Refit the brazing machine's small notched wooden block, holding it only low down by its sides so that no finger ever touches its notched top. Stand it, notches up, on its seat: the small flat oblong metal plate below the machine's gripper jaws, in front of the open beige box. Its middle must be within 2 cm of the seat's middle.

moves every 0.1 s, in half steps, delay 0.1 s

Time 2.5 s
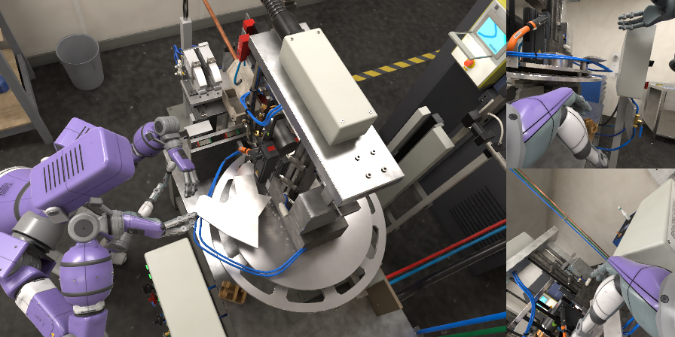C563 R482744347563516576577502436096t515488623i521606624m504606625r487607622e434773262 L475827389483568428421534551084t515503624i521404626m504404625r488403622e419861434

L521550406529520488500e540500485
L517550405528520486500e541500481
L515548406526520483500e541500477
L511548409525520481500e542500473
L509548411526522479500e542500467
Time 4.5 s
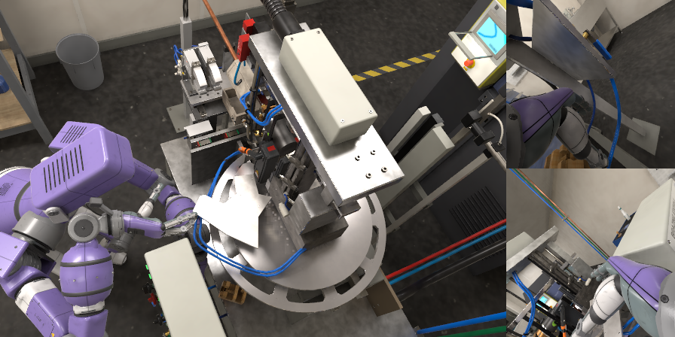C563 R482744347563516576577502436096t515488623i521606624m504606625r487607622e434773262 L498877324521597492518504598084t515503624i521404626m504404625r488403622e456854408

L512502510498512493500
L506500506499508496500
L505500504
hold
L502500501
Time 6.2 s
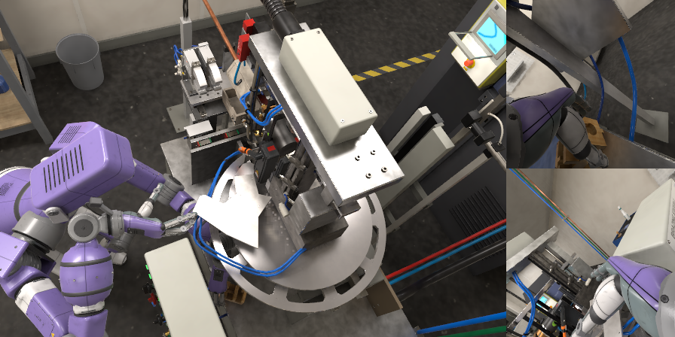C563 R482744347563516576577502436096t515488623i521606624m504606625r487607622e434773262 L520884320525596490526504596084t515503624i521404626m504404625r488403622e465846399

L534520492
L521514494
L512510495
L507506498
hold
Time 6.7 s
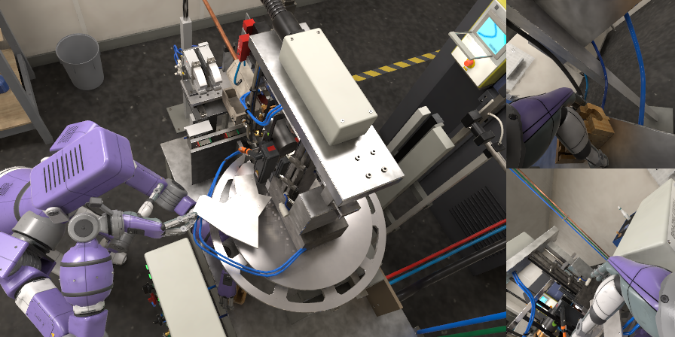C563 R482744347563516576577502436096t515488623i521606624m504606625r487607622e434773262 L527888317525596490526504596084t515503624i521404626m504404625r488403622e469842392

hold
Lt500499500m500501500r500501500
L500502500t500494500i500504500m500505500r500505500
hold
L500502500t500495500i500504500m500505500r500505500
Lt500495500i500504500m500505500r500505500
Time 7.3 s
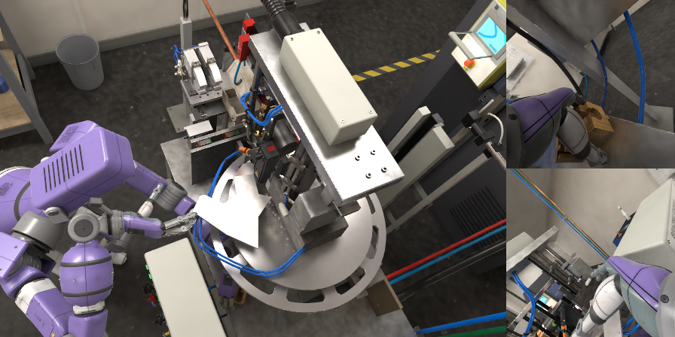C563 R482744347563516576577502436096t515488623i521606624m504606625r487607622e434773262 L527889318525596490526503596075t515498624i521407626m504408625r488407622e469842392

Lt500494500i500504500m500505500r500505500
Li500504500m500505500r500505500
Lt500495500i500504500m500505500r500505500
Lt500495500i500504500m500505500r500505500
Lt500495500i500504500m500505500r500505500
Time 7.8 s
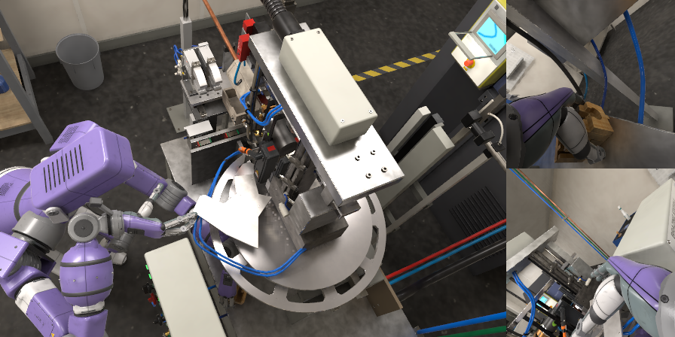C563 R482744347563516576577502436096t515488623i521606624m504606625r487607622e434773262 L527889318525596490526503596063t515492624i521413626m504415625r488414621e469842392

Lt500495500i500504500m500505500r500505500
Lt501495500i500504500m500505500r500505500
Lt501500500i500504500m500505500r500505500
Li500505500m500499500r499500500
Li500505500m500499500r500499500
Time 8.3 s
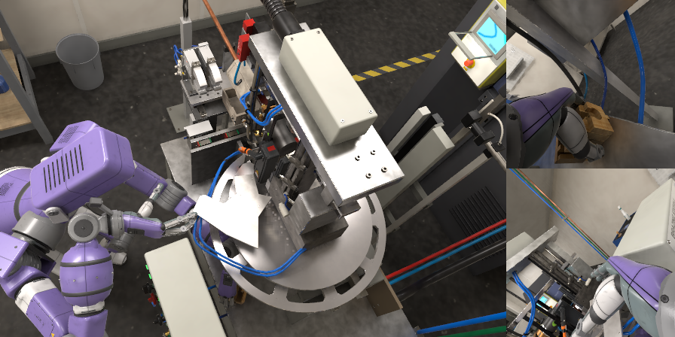C563 R482744347563516576577502436096t515488623i521606624m504606625r487607622e434773262 L527889318525596490526503596055t515490624i521419626m504421626r488421622e469842392

Li500505500
Lt500496500i500501499m500502499r500501500
Lt501490500i500504499m500504499r500501500
Lt501484499i500507499m500505499r500502500
L500500500t501484499r500502500
L499494502499498497500t501484498i500509499m500505499
L499486504499494496500r500502500
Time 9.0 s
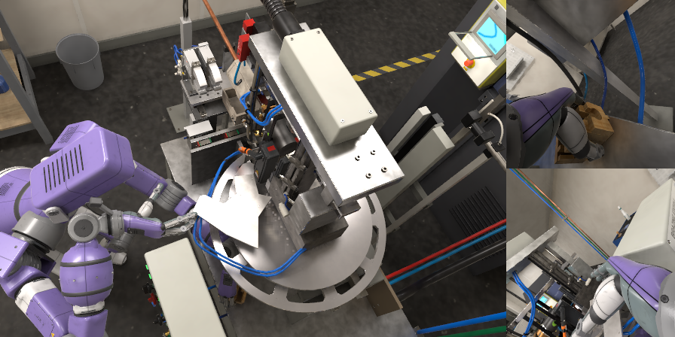C563 R482744347563516576577502436096t515488623i521606624m504606625r487607622e434773262 L527889318525596490526503597053t515489624i521421625m504421625r487421622e469842392

L496476511499492496500
L490470520499488496500
L477468541500482494500
L466468563498478493500
L454472580495476494500
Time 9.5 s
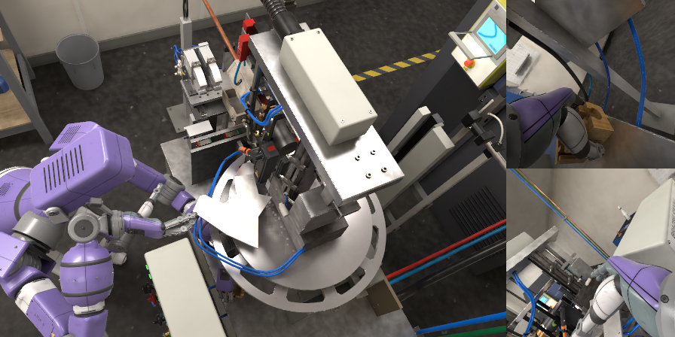C563 R482744347563516576577502436096t515488623i521606624m504606625r487607622e434773262 L525883323531595493516502599052t515488624i521421625m504421625r487421622e466846401

L446478586494476494500e435538593
L439484590494480494500e427532593
L436490591493482496500
L436496591493486496500
L436500591493488496500
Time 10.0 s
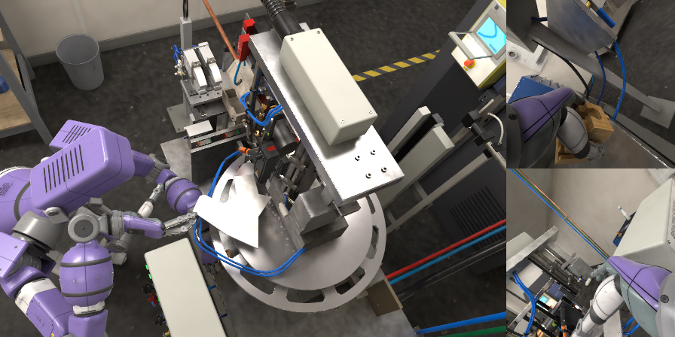C563 R482744347563516576577502436096t515488623i521606624m504606625r487607622e434773262 L510877346538592494496508600052t515488624i521421625m504421625r487421622e448855427

L435504589493492496500
L437508589493496496500e405472596
L438508592494500494500e403456596
L440506592494502492500e406440592
L443504595496502492500
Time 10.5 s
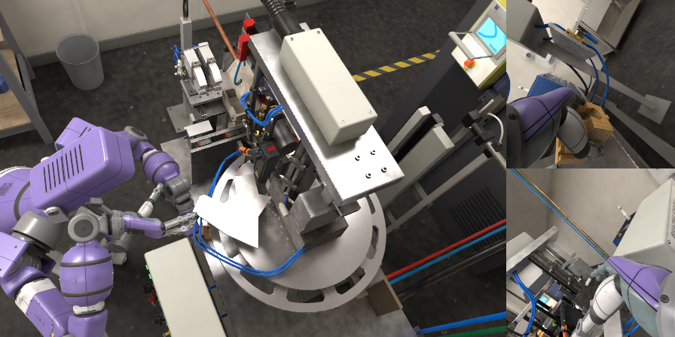C563 R482744347563516576577502436096t515488623i521606624m504606625r487607622e434773262 L493878370543590490490516598052t515488624i521421625m504421625r487421622e423849453

L447502597499502491500
L454498595501502490500e427402565
L458496596505504491500t499485498r500503499e431402552
L455492591508506496500e438406537
L446484586508508502500e434414523
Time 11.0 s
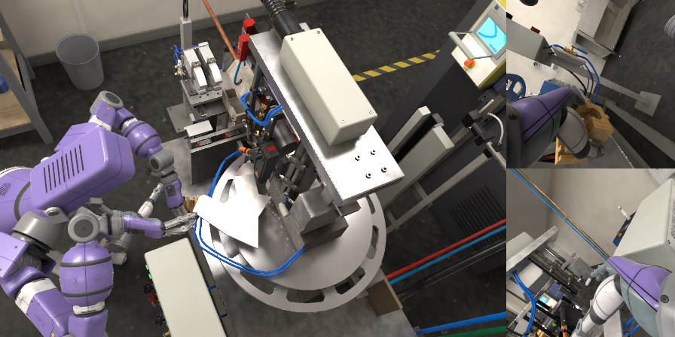C563 R482744347563516576577502436096t515488623i521606624m504606625r487607622e434773262 L479878396550586487495518598052t515488624i521421625m504421625r487421622e402825473

L440468571504512508500e429432507
L439448554500518513500
L455424536495522515500
L476404522493522517500
L501396509493516517500
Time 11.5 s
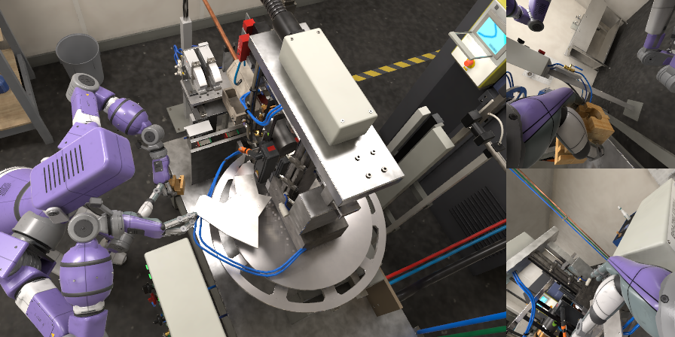C563 R482744347563516576577502436096t515488623i521606624m504606625r487607622e434773262 L465865412542589481507517598052t515489624i521422625m504421625r487422621e385807475

L521392500497510518500e552476520
L534396492500504515500e568470523
L538396487502500513500
L535398482505496512500
L533394481506490508500
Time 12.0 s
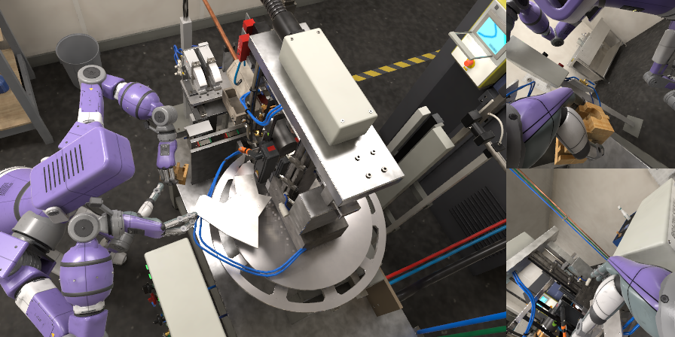C563 R482744347563516576577502436096t515488623i521606624m504606625r487607622e434773262 L469837412527593476513521597052t515489624i521422625m504421625r487422621e398801480

L529396488505482504500
Re500502500 L525404499506474502500e539480504
L523424522507468498500e511486504
L518454543508466496500e485496502
L514474563508464494500e463504499
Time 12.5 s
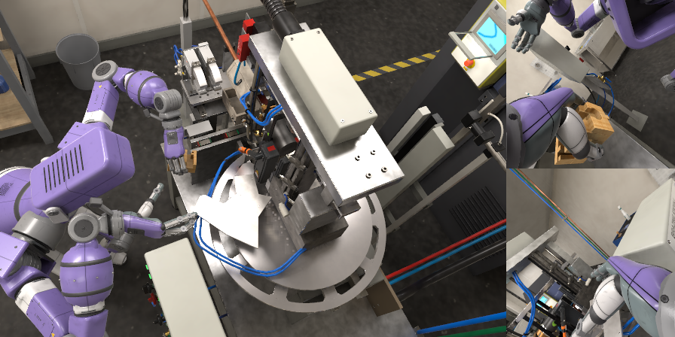C563 R482744347563516576577502436096t515488623i521606624m504606625r487607622e434773262 L476812411527596487494515599052t515489624i521422625m504421625r487421621e411796482

L512488575509464492500e451508497
L513500588511464493500e445506494
L514508590512466495500e447504494
L514514584509472497500
L513514567509480499500
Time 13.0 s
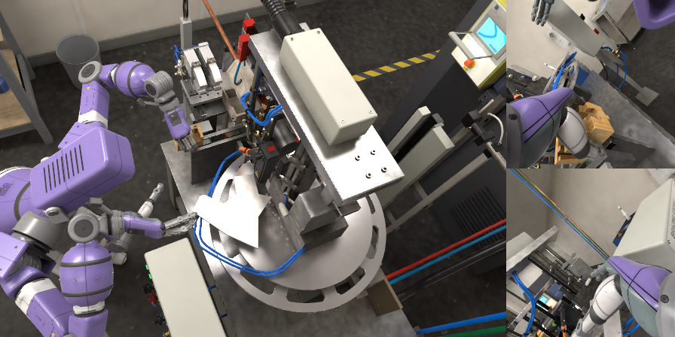C563 R482744347563516576577502436096t515488623i521606624m504606625r487607622e434773262 L480809433533594506462508592052t515489624i521422625m504421625r487421621e398797481

L510512547506488500500
L508508530504492499500
L505504518
L503502509
L501500503502500501500
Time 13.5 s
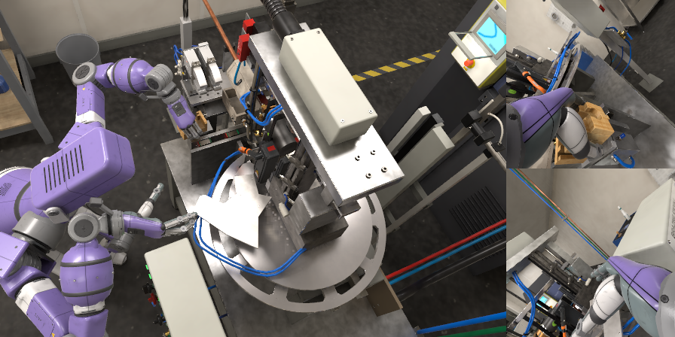C563 R482744347563516576577502436096t515488623i521606624m504606625r487607622e434773262 L483812445533594513452504588052t515489624i521422625m504421625r487421621e395798480

L500500500t498484498r501502500
hold
hold
L503500505
L508504509
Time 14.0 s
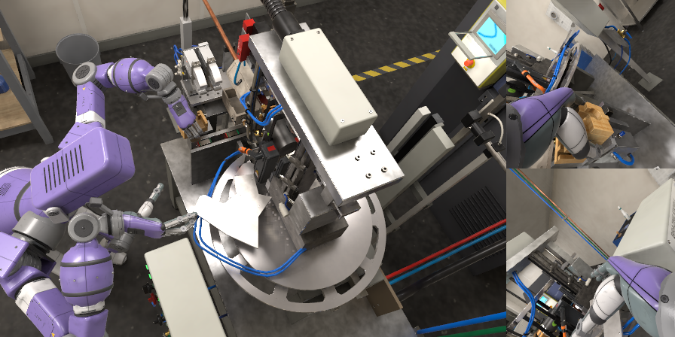C563 R482744347563516576577502436096t515488623i521606624m504606625r487607622e434773262 L483812445532594514452503588052t514489624i521422625m504421625r488421621e395798480

L511510512
L510516514t500485499r500502500
L507516511
L503514505
L502510501
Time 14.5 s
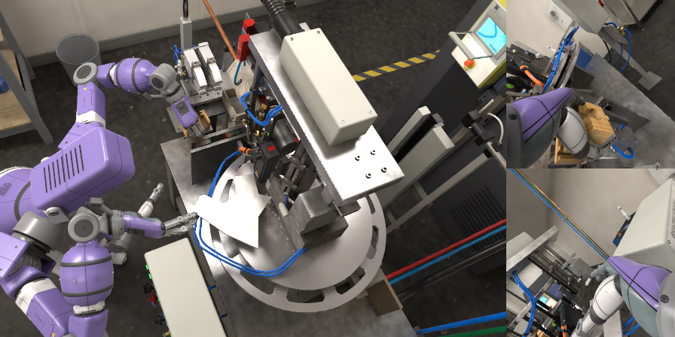C563 R482744347563516576577502436096t515488623i521606624m504606625r487607622e434773262 L485815448532594514452503588052t514489624i521422625m504421625r488421622e395799480

L500506500t501484498
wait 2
Lt501492500i500504500m500502500r500501500
Lt500501500i500501500m500501500r500501500
Li500499500m500499500r500499500
Lt500501500i500498500m500498500r500498500
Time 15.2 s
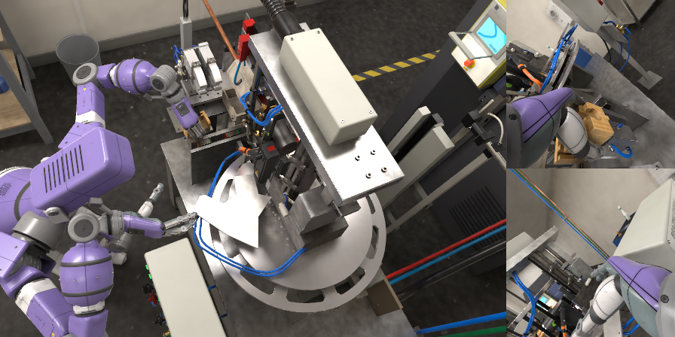C563 R482744347563516576577502436096t515488623i521606624m504606625r487607622e434773262 L485817448532593514452503588054t514490624i521421625m504421625r488421622e395799480

Lt500501500i500497500m500497500r500497500
Lt500502500i500497500m500497500r500496500
Lt500508500i500491500m500491500r500491500
Lt501511500i500487500m500487500r500487500
Lt501509500
Lt501504500
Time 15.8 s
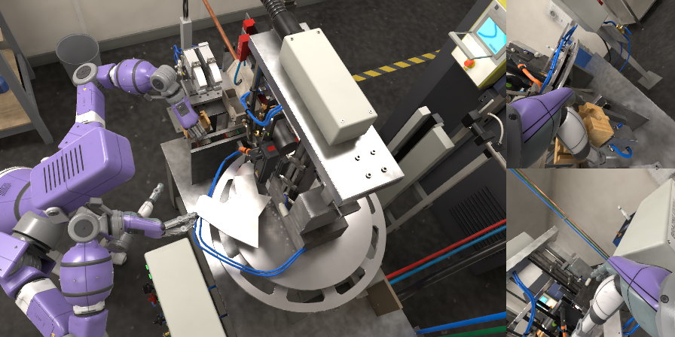C563 R482744347563516576577502436096t515488623i521606624m504606625r487607622e434773262 L485817449532594514452503588076t514500624i521409625m504409625r488408622e395799480

Li500498500
hold
L494498498
L485494495
L473486492e478500497
L463480484e472500495
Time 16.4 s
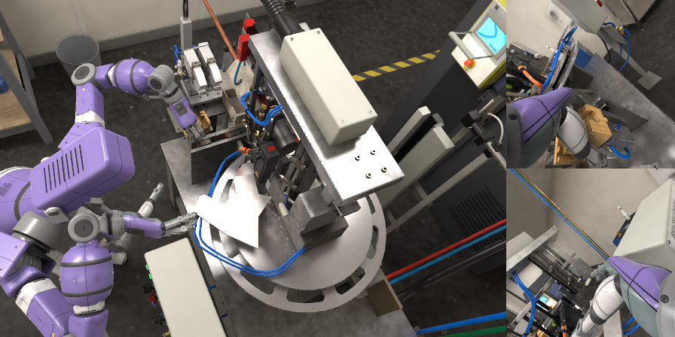C563 R482744347563516576577502436096t515488623i521606624m504606625r487607622e434773262 L483816448533593514452503588081t515502624i521405625m504405625r488405622e394799479

L453470477e471500493
L444460470e471502493
Re500502500 L439454466e473500492
L439452466
L447456469
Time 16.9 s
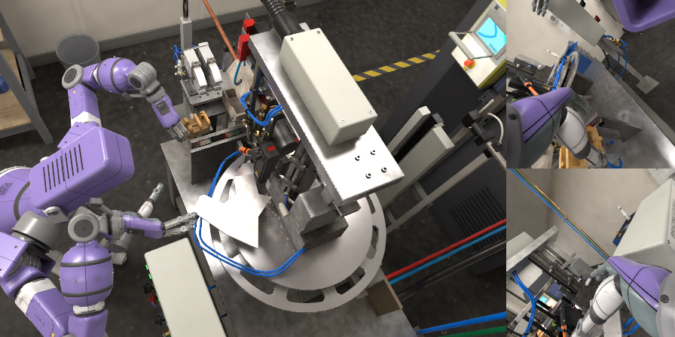C563 R482744347563516576577502436096t515488623i521606624m504606625r487607622e434773262 L469806441533593515452503588081t515502624i521405625m504405625r488405622e386799477

L457462476
L468472482
L475476486
L484484491
hold
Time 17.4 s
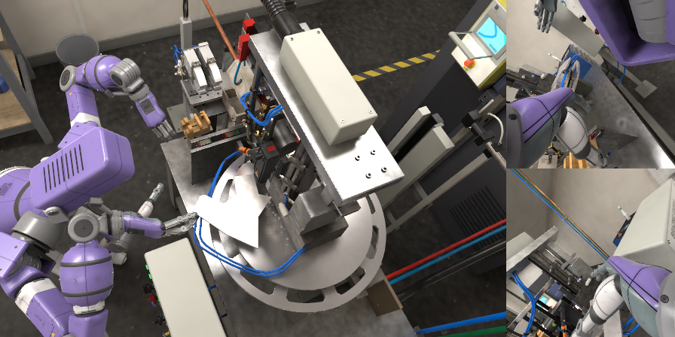C563 R482744347563516576577502436096t515488623i521606624m504606625r487607622e434773262 L459797435533593514452503588081t515502624i521405625m504405625r488405622e384798477

hold
hold
hold
hold
hold
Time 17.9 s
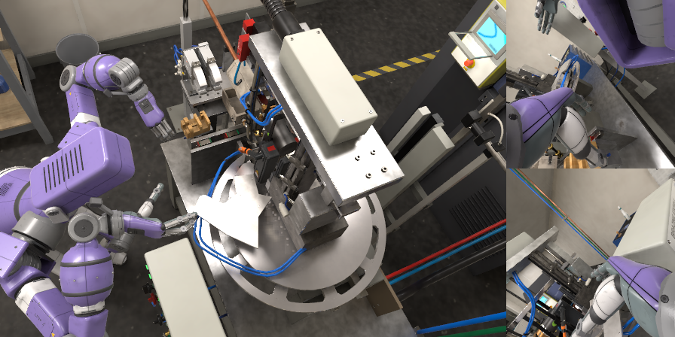C563 R482744347563516576577502436096t515488623i521606624m504606625r487607622e434773262 L459797435533593514452503588081t515502624i521405625m504405625r488405622e384798477

hold
hold
hold
hold
hold
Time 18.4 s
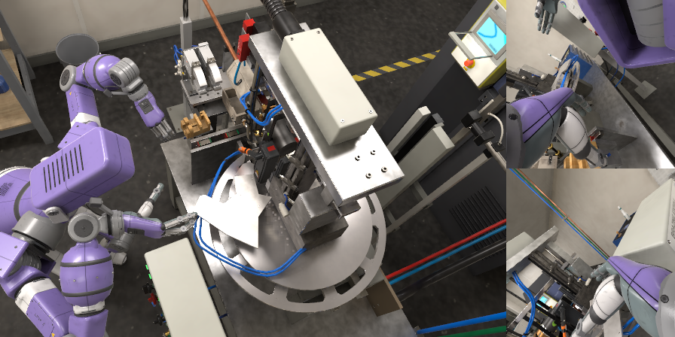C563 R482744347563516576577502436096t515488623i521606624m504606625r487607622e434773262 L459797435532594514452503588081t515502624i521405625m504405625r488405622e384798477

done
